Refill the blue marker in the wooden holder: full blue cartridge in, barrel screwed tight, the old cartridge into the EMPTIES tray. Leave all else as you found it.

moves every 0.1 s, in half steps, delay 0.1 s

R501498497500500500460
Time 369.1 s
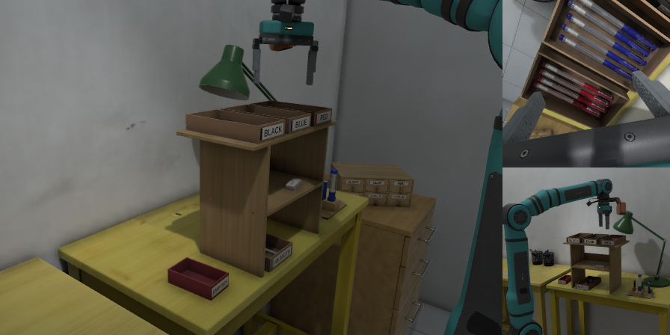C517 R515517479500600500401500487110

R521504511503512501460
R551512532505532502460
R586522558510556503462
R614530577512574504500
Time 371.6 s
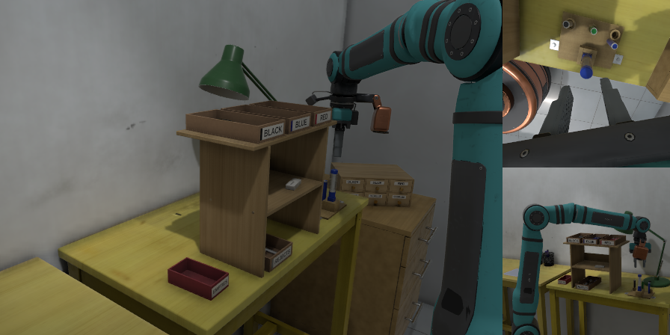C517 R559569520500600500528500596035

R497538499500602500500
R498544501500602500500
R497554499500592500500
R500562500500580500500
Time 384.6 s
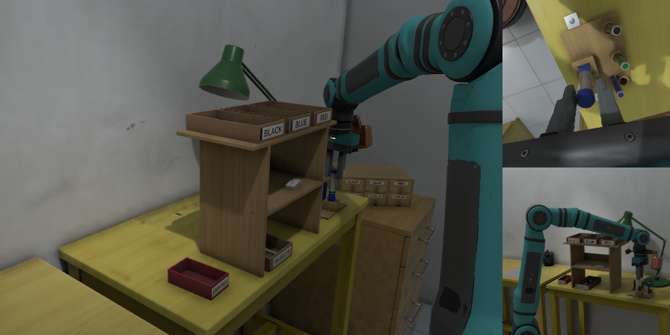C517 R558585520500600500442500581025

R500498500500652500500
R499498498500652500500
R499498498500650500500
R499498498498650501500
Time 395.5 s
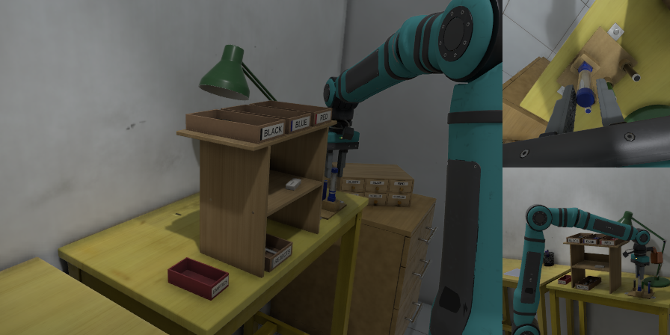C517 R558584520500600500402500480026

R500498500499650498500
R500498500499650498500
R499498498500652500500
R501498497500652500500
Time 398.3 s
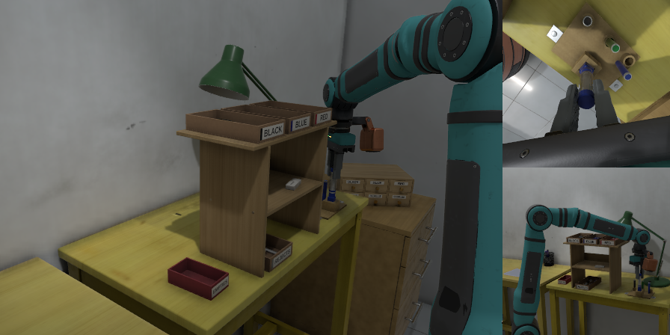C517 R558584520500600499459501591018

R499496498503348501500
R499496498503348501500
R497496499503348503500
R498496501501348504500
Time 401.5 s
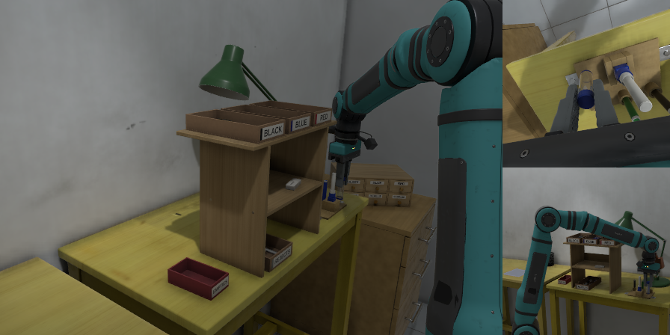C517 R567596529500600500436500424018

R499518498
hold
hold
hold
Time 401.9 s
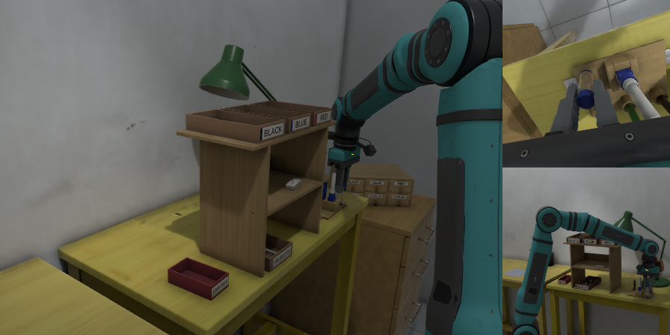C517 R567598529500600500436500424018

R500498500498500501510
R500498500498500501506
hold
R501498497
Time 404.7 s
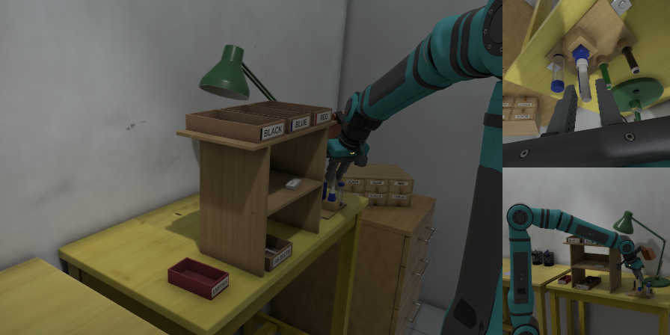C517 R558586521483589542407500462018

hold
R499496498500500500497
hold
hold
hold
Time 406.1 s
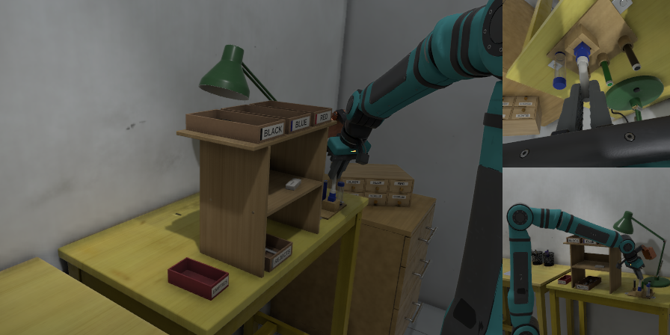C517 R559584521482589541407499462009

R500486500
R499484498
R497484497
R497480497
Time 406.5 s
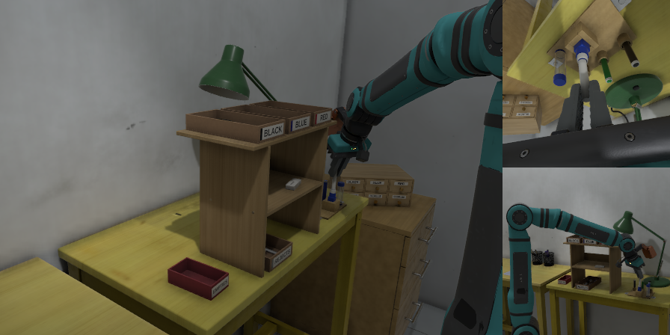C517 R559582521483589541407500462009

R497480497
hold
R499490498
R499494498
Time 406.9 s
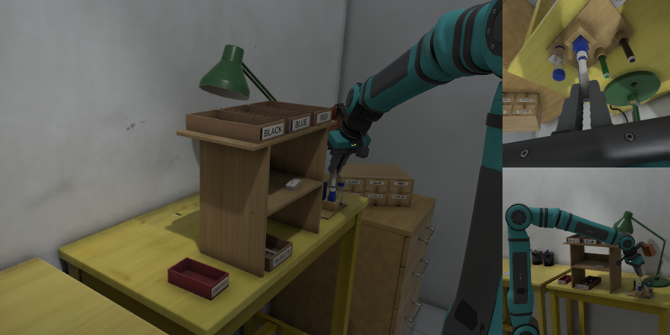C517 R558580521483589542407500462009

hold
hold
hold
hold
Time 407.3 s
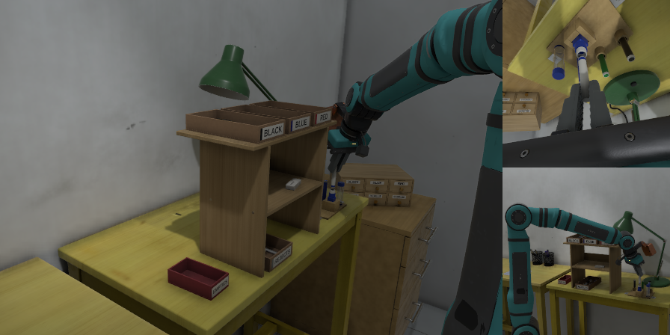C517 R558580521483589542407500462009

R501460497
R503420497
R507374495500502500500
R509348495497502499500
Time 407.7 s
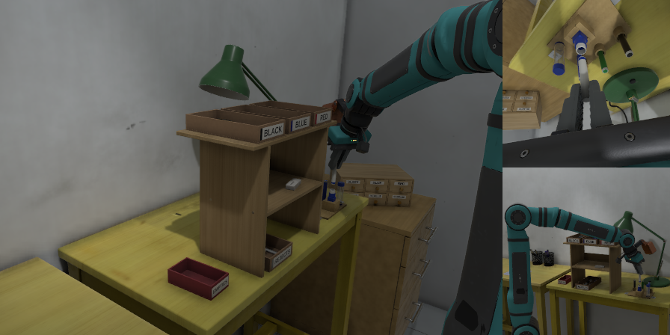C517 R558573521483589542407500462009

R509332496497504499500
R507326495
R500324489497502499500
R490326478497500499500
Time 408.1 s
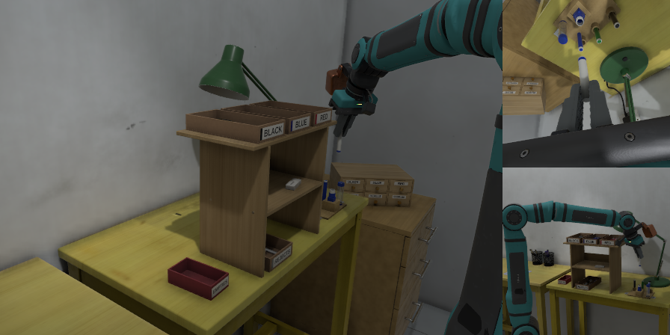C517 R560547521484590541407500464009

R467338457497496499500
R442354436497492499500
R415386414497486499500
R394418399497482499500
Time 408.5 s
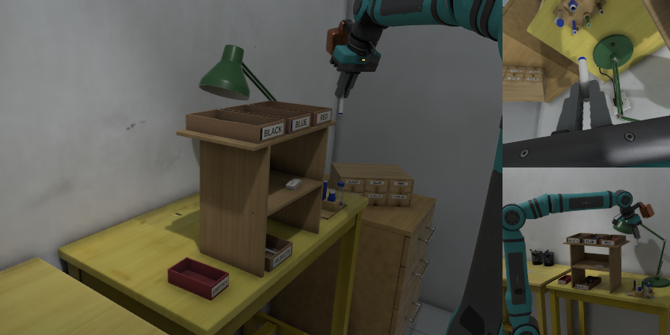C517 R554522514484591539408500462009

R379452387497480499500
R372476381497478499500
R369490378497478499500
R369498378498476501500
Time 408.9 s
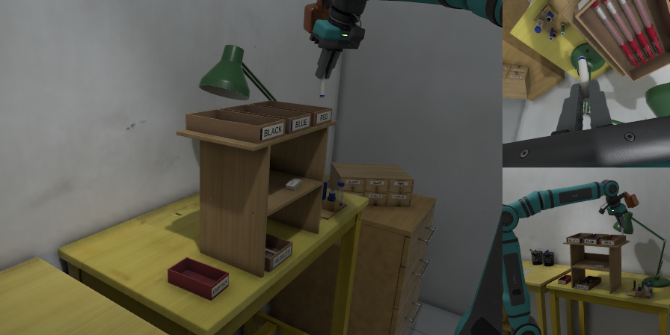C517 R536514497481591536412501452009

R367498379498476501500
R366500377498476501500
R366500377498476501500
R366500377498476501500
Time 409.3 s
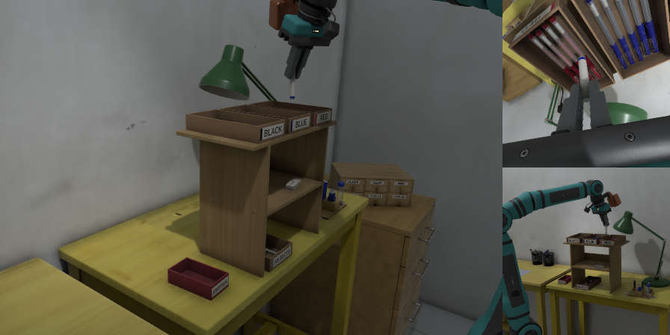C517 R515513478477592533419501441009

R366502377499476503500
R366500377499476503500
R366500377499476503500
R367502379499478503500
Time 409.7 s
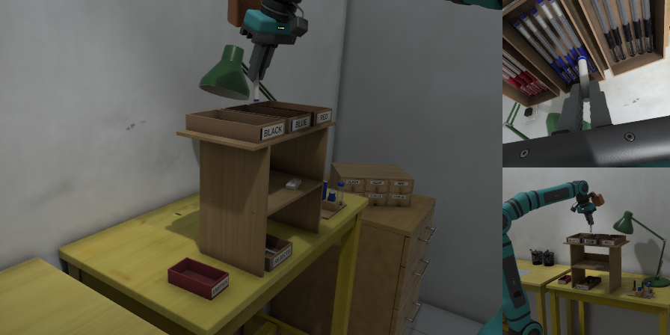C517 R494513458473592530427501432009

R364512382497478499500
R365526390498480494500
R367554413498484484500
R377582439499490475500
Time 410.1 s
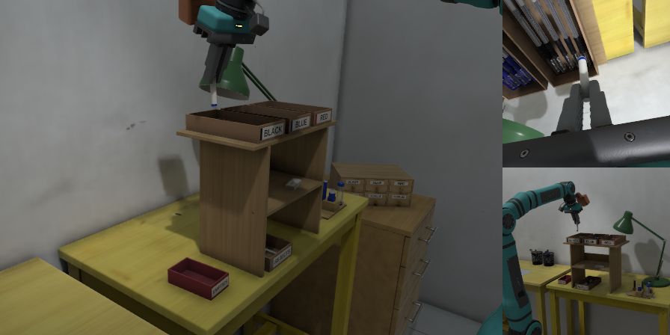C517 R473515440472592526435502424009

R398598468499494468500
R423594488499498468500
R456564497500500477500
R480534499
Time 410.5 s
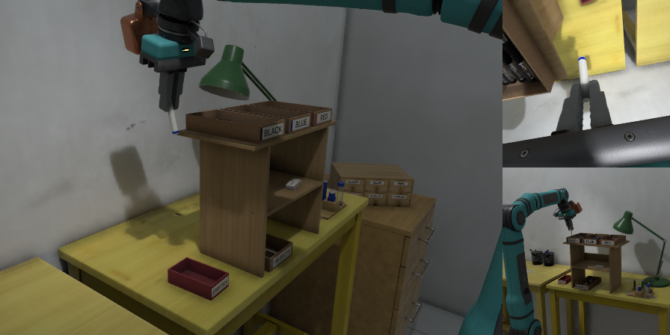C517 R457530435487596526439513422009

hold
hold
hold
hold
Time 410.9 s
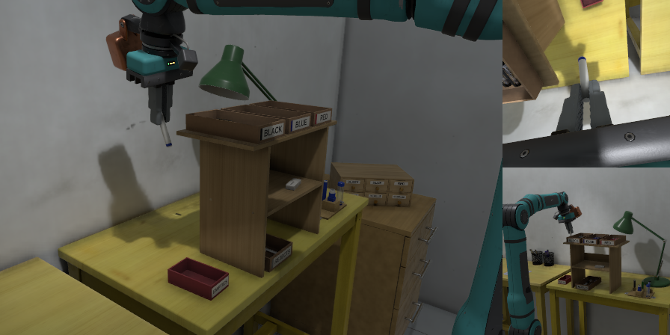C517 R455533435491596526439515422009

R502498499
hold
R504498500
hold
hold
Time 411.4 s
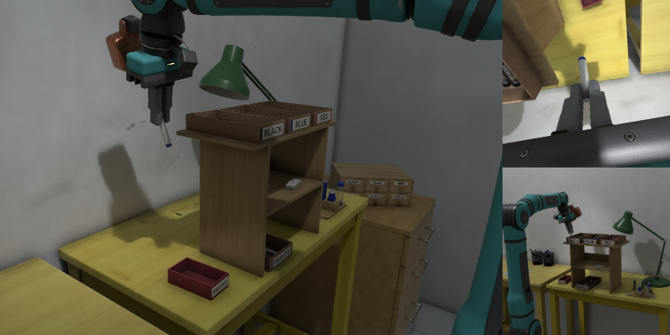C517 R455533436490596526439515422009

hold
hold
R501496497493536509500
R501496497487570518500
R499496496481598524500
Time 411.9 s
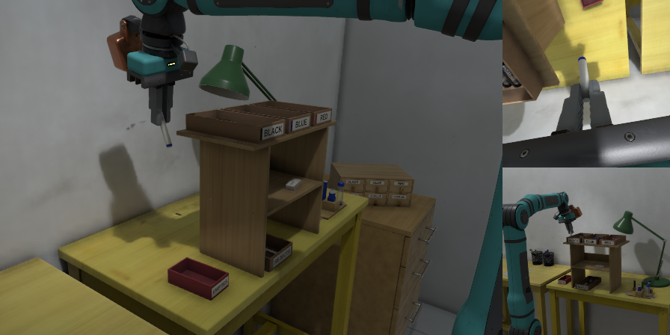C517 R455533436491596525432512427009

R499496496480610527500
R499494496478614525500
R499494496478616525500
R499494498479616523500
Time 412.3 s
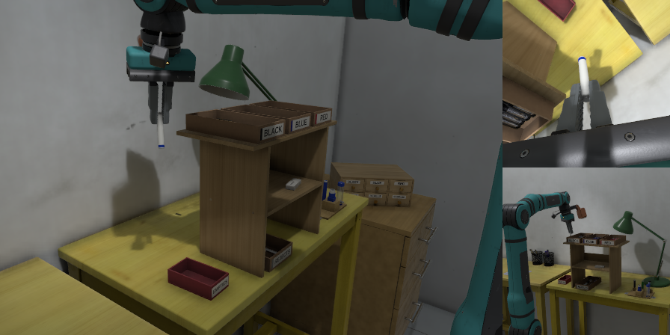C517 R455533435490598519403494478009

R499494496478616521500
R499494496477616517500
R499494496476616515500
R497496497476616515500
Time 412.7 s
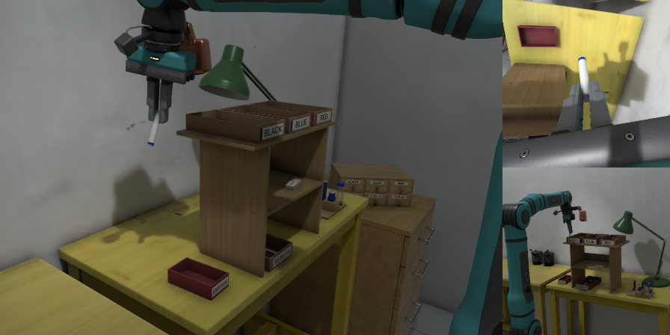C517 R454532435489598514410484542009

R499496496477610513500
R499496498484580508500
hold
R502496499496518501500
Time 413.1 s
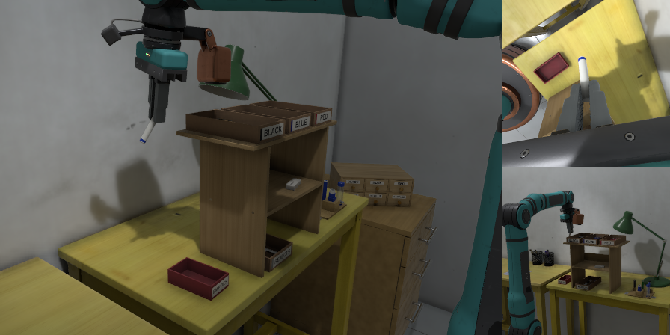C517 R453532435489599509447487584009

hold
hold
hold
R508506486504464494500
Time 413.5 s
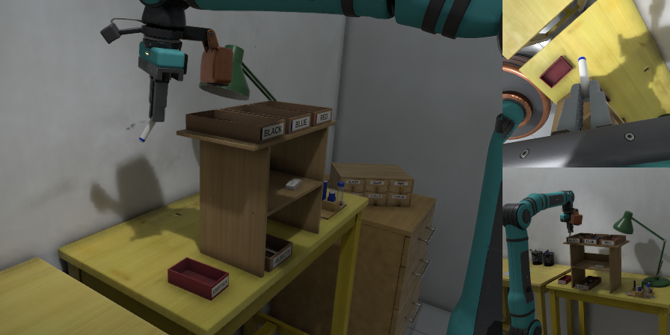C517 R453532435489599508451487586009

R514516474508430488500
R521524464511402483500
R524526461512392481500
R525530459509388479500
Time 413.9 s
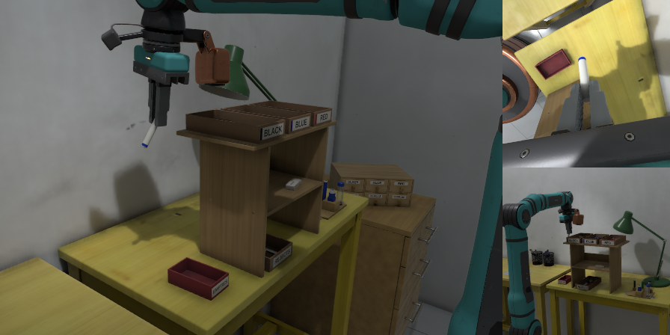C517 R455534431492599509423488563009

R526532460508388480500
R528538460505388479500
R528542462505388479500
R530550461503386480500
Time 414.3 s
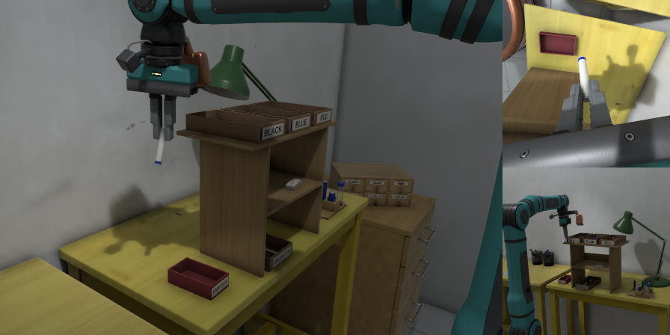C517 R459540425498600510400498505009

R532558465502388478500
R536576465500390478500
R542594469499396479500
R543610478498416484500
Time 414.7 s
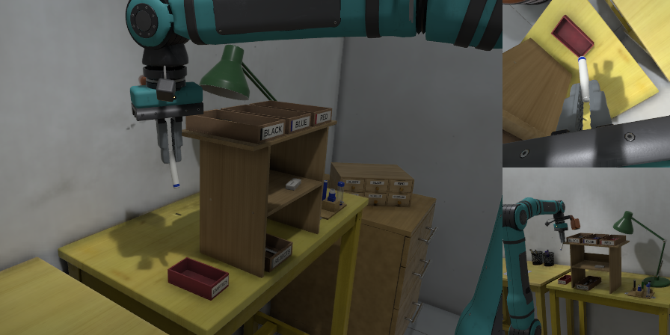C517 R464551420504599512416510446009

R544622486498440488500
R543628495499462492500
R542628499498474494500
R539618502499480496500
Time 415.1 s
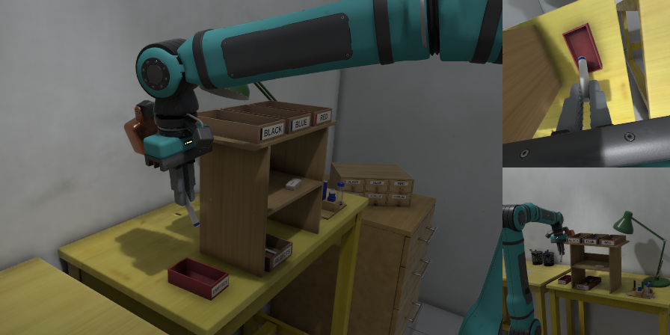C517 R470570418507599513440514421009

R533602503499484498500
R522568502
R513534500
hold
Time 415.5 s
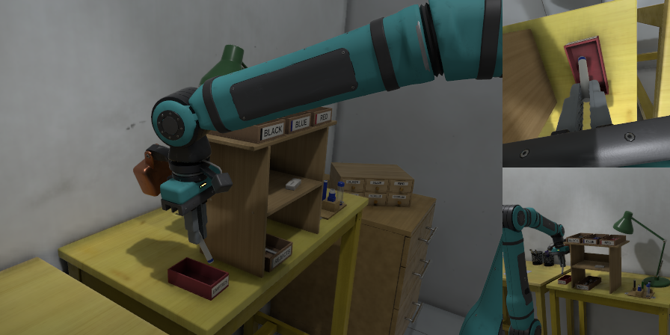C517 R475586419507599513447515417009

hold
hold
hold
R503528501
R505556502500498500500
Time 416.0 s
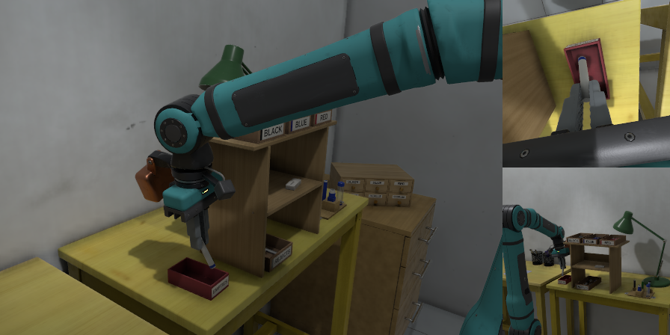C517 R475587419507599513447515416009

R506568504
R503558503
R494542507500498500500
R485528512
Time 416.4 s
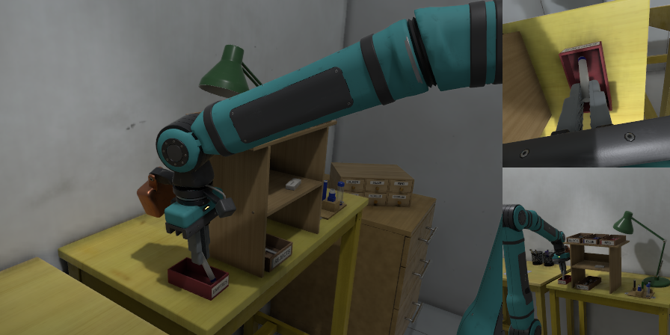C517 R476597419507599513448515416009

R478524517
R478524517
R479530518
R481536518
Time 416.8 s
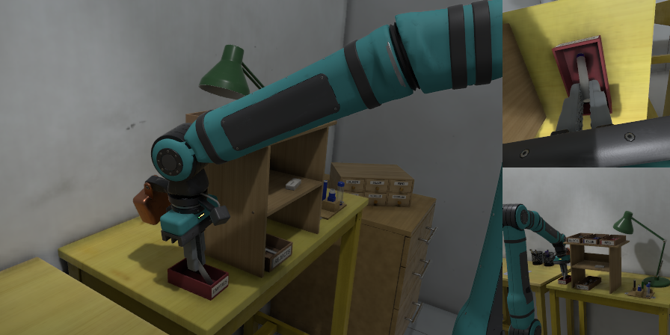C517 R473600421508599512448515416010

R484540514501500502507
R488540513
R494528507
R501508502
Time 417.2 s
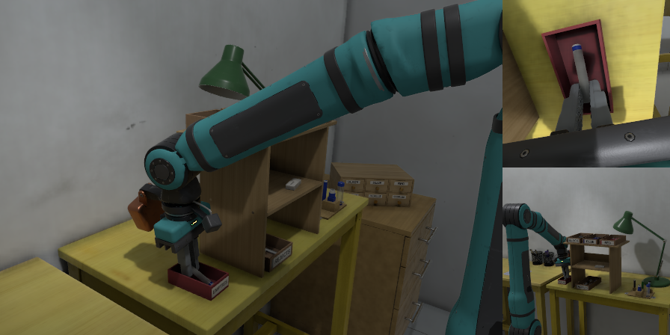C517 R470606424508599512449515415010

hold
hold
R504498499501500502510
R502498499501500502505
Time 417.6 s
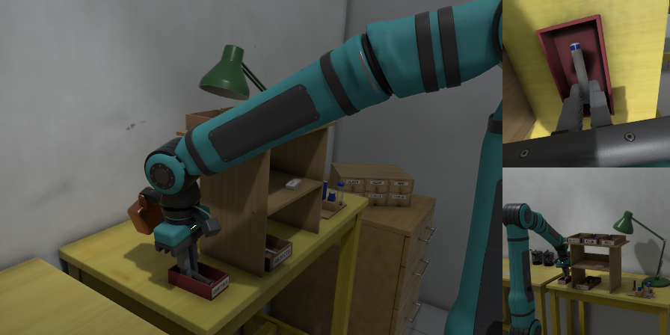C517 R470607425508599512448515416010

hold
R501496497
R500478496
R500448494
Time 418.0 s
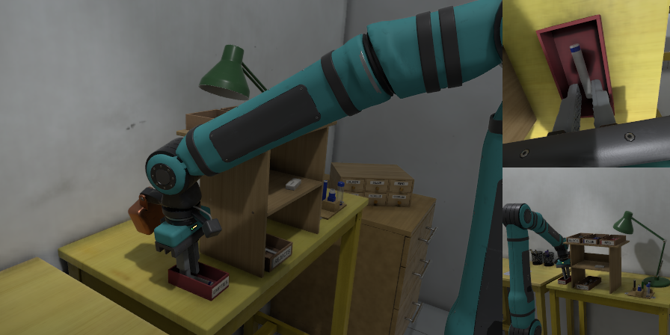C517 R470607424507599512448514416015

R501414491501502502500
R505388490503502507500
R509374490505502513500
R513366489507502519500
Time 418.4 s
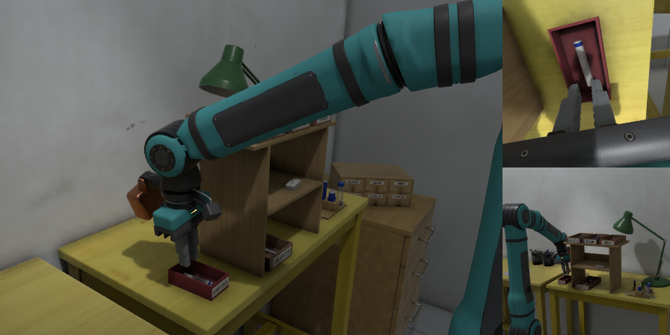C517 R470594423505599513447514416015

R515372488507504523500
R515382488506504521500
R511410489504502518500
R508444493
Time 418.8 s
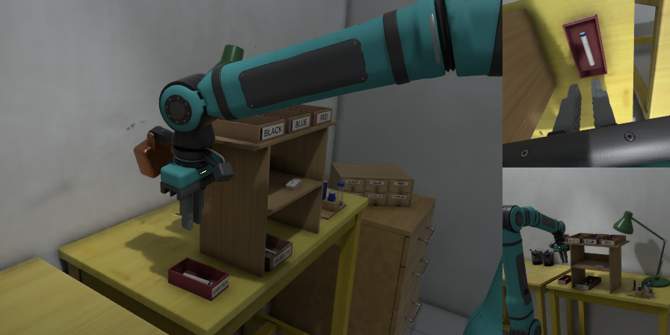C517 R472574422494598517445511417015

hold
hold
hold
hold
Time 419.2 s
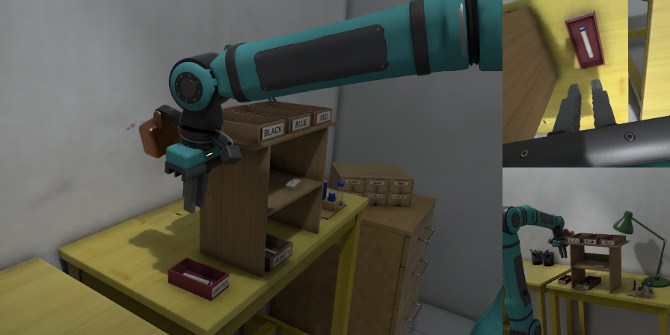C517 R472569421491598517444510418015

R499460496502502506505
R495418493504502511500
R494372489507504519500
R496344489507504523500
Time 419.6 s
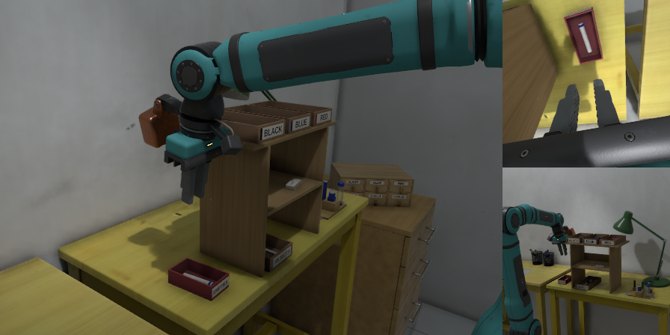C517 R472562421488598519443509418020

R504330499508506527500
R516328515508506527500
R542344544507508525500
R566370574505510519500
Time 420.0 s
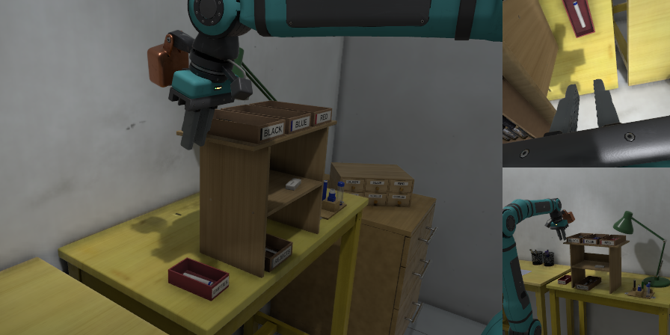C517 R473533423474594523439503420020

R589410601503512514500
R604444619503514507500
R613472631503514503500
R616486634503514501500
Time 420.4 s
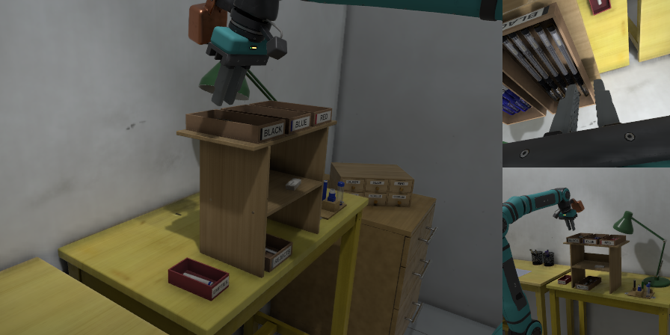C517 R488522440470592526434500425020

R619496635503514501500
R619500637502514499500
R619502637502514499500
R620500639502514499500
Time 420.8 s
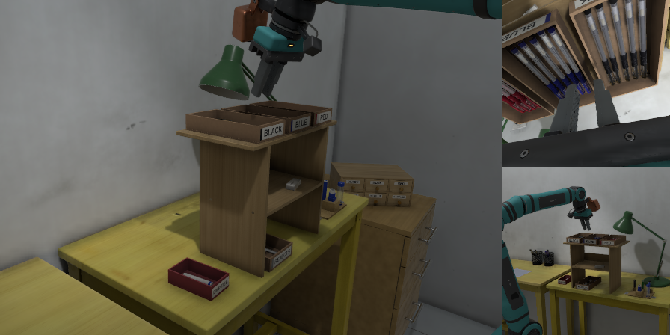C517 R506521462471591528429499430020

R619500637502514499500
R620500639502514499500
R619502637502514499500
R620500639504514499500
